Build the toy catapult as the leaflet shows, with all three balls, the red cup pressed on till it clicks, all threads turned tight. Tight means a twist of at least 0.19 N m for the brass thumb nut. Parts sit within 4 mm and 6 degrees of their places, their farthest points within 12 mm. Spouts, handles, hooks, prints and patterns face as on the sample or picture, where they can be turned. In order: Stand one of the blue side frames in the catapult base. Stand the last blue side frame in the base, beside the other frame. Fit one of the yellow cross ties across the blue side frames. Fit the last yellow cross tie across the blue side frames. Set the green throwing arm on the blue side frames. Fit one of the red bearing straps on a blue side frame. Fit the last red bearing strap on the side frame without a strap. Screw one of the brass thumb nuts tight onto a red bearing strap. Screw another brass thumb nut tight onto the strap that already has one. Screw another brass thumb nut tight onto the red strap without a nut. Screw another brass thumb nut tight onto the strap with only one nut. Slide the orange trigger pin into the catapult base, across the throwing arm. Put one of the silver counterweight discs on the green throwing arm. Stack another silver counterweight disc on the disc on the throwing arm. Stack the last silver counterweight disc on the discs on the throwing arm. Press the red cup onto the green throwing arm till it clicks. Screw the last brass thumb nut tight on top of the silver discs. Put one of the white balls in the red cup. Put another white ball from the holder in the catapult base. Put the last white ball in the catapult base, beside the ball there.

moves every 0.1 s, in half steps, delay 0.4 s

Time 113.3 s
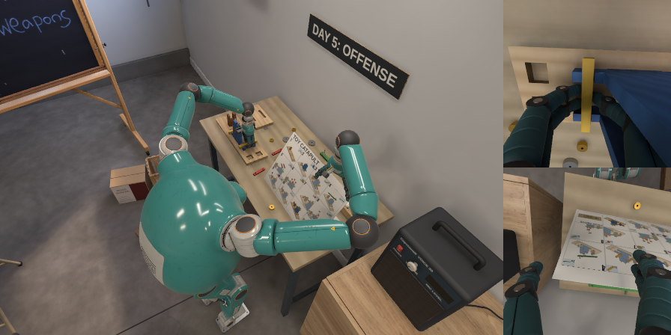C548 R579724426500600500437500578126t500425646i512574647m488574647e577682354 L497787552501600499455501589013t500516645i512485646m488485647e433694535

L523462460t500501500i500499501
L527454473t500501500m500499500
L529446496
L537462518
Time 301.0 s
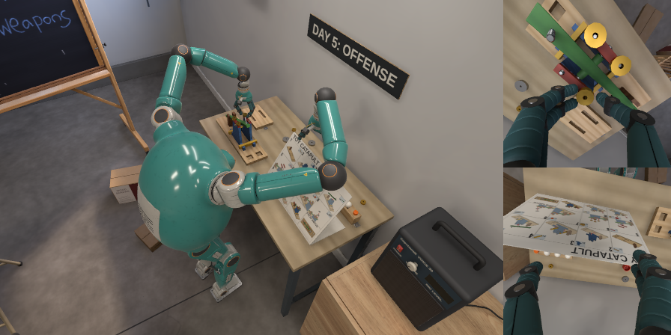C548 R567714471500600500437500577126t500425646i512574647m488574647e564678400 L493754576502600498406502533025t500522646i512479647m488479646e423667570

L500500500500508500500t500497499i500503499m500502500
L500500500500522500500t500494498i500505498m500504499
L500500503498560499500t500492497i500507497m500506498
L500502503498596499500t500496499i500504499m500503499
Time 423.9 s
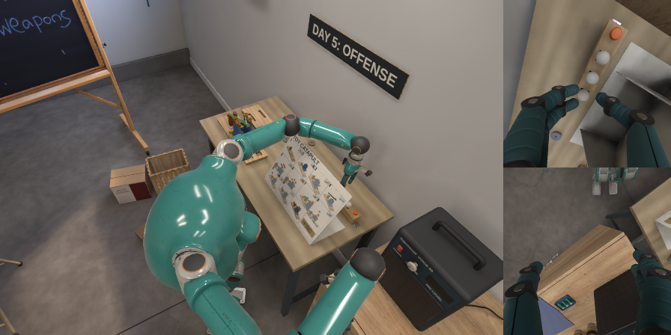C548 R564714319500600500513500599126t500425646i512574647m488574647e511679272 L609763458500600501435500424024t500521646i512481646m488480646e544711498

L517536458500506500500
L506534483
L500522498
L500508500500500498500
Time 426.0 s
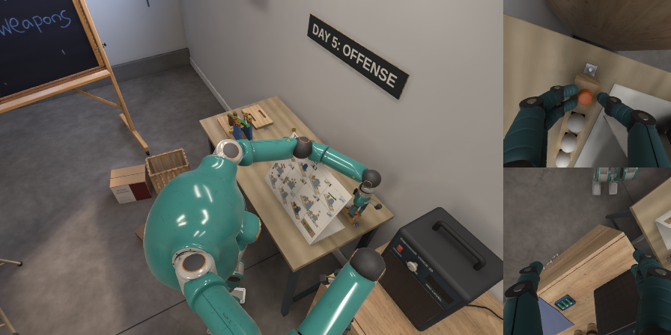C548 R564714319500600500513500599126t500425646i512574647m488574647e511679272 L618782435500600500427500432026t500522646i512479646m488479646e555721475

Li500504500m500504500
Li500499500m500504500
Lm500505500
Lt500499500i500501500m500501500
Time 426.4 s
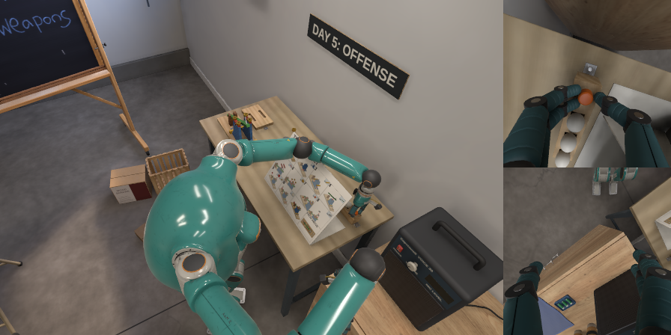C548 R564714319500600500513500599126t500425646i512574647m488574647e511679272 L618782435500600500426500432018t500518646i512484646m488483646e555721475

Lt500495499i500505499m500503499
Lt500492497i500508498m500505498
Lt500491497m500506497
Li500508497m500507497
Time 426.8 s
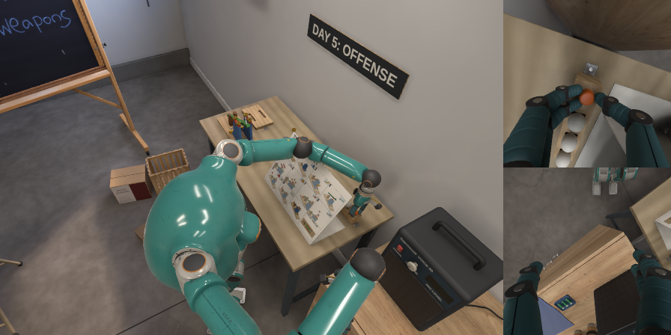C548 R564714319500600500513500599126t500425646i512574647m488574647e511679272 L618782435500600500427500432016t500519645i512485646m488486647e555721475

hold
Lm500506498
hold
R500492500 L500492500
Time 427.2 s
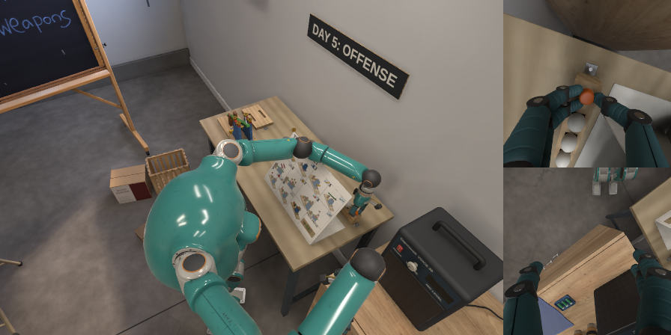C548 R564714319500600500513500599126t500425646i512574647m488574647e511679272 L618782435500600500427500432013t500517645i512486646m488488646e555721475

R500480500 L500476500
R500460500e499476510 L500458500
R500440500e494456517 L500448500
R500430500e488446519 L500442500
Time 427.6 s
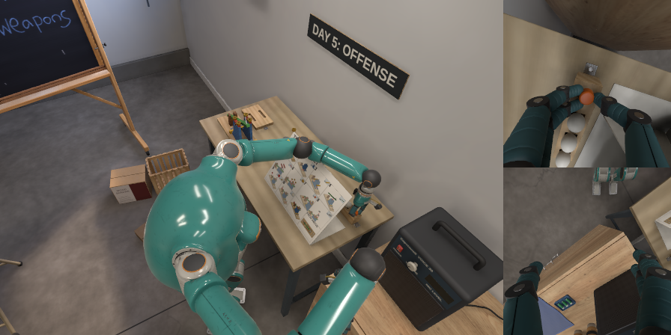C548 R564714319500600500513500599126t500425646i512574647m488574647e511679272 L618782435500600500427500432012t500516645i512486646m488488646e555721475

R500428500e490446523 L502442502
R500442500e494456521 L500446504
R500454500e494466515 L503434510
R500476500e497480510 L503432528
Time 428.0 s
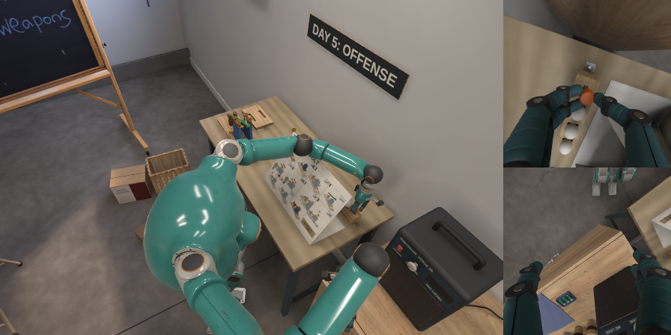C548 R564706319500600500513500599126t500425646i512574647m488574647e510673274 L618775435500600500427500432012t500516645i512486646m488488646e555717475

R500490500 L508432553
L510436573
L511434579
L513432579
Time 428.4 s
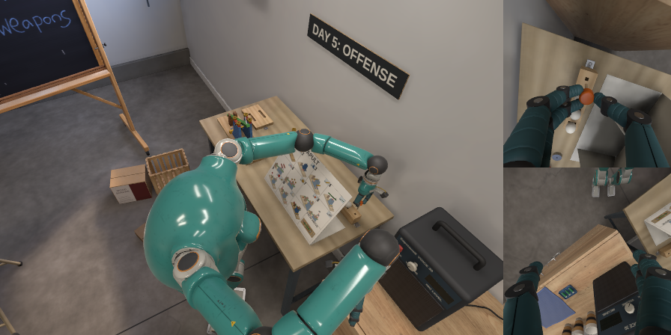C548 R564693319500600500513500599126t500425646i512574647m488574647e509664279 L618761436500600500427500432012t500516645i512486646m488488646e555711476

L510436575
L507448564
L507464544
L505480524
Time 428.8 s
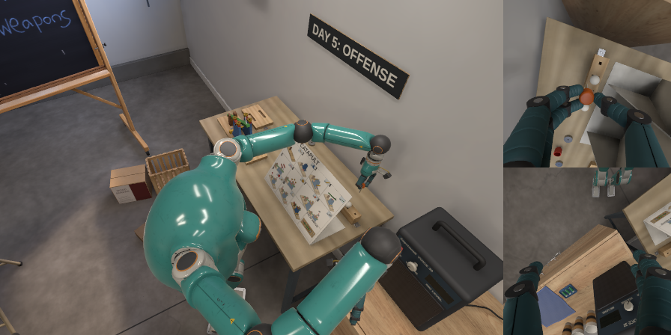C548 R564692319500600500513500599126t500425646i512574647m488574647e508663279 L620747450500600500427500432012t500516645i512486646m488488646e553703481

L503492510
hold
hold
L500500498
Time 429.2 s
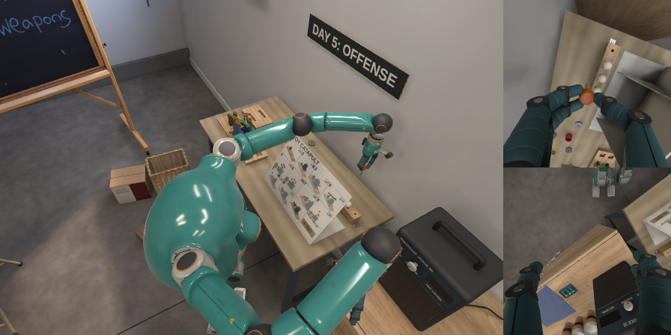C548 R564691319500600500513500599126t500425646i512574647m488574647e508663279 L622735464500600499427500432012t500516645i512486646m488488646e552696483

hold
hold
L500500498t500492497i500508497m500505498
hold
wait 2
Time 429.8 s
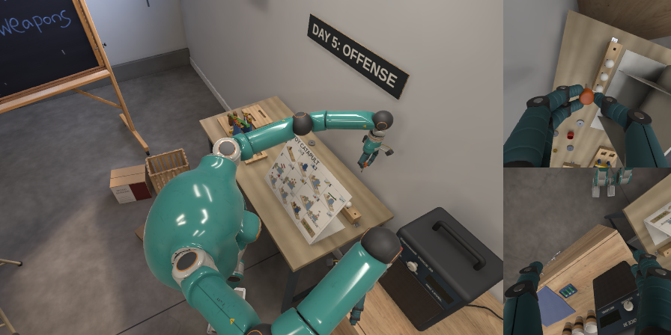C548 R564691319500600500513500599126t500425646i512574647m488574647e508663279 L622734465500600500427500432012t500516645i512486646m488488646e552695482

B500500502
B500501508
B501501516
B501502524
B502502532
B502503540
B502503548
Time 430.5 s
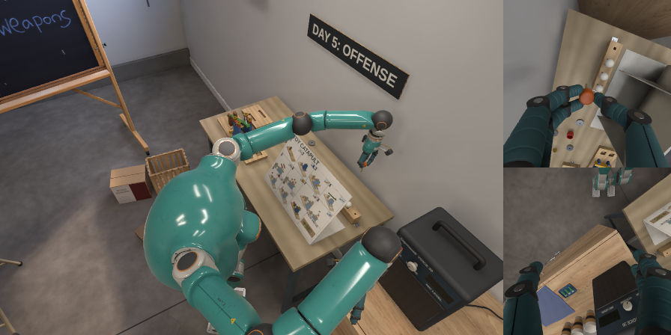C548 R565691320500600500512500599126t500425646i512574647m488574647e509663280 L621734466500600500427500431012t500516645i512486646m488488646e551695483

B503504555
B503504561
B503505565
B503505571
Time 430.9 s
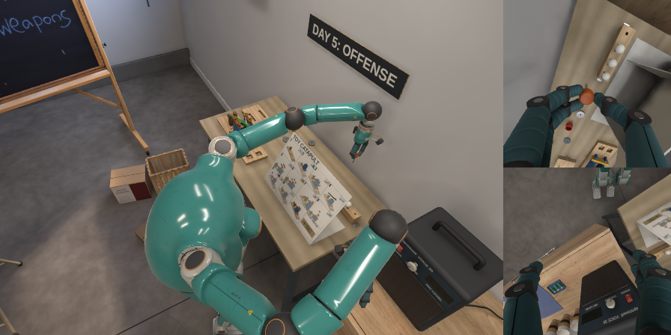C548 R572691331500600500503500600126t500425646i512574647m488574647e521663286 L615734482500600500434500425012t500516645i512486646m488488646e543695492

B503505575
B504506578
B504506580
B504506582
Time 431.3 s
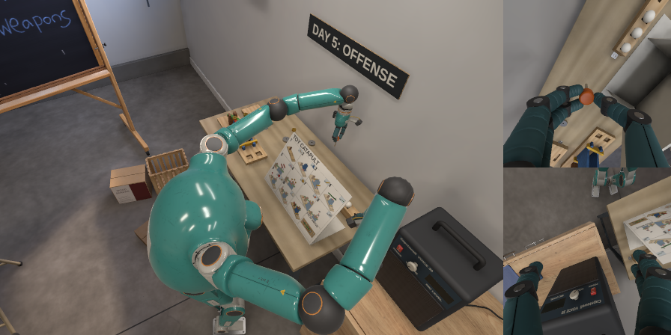C548 R583692354500600500485500599126t500425646i512574647m488574647e540663300 L597734510500600500449500414012t500516645i512486646m488488646e525695507

Li500509497m500504499 B504506583
B504506583
B503506582
B503506579
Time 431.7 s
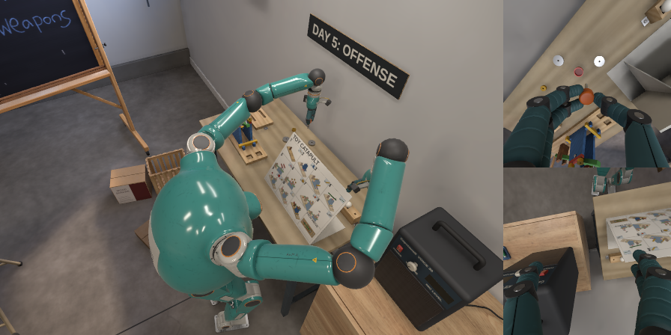C548 R590691386500600500462500593126t500425646i512574647m488574647e561663324 L568734541500600500470500405012t500516645i512486646m488488646e498695522

B503505576
B504505572
B504505568
B503505563
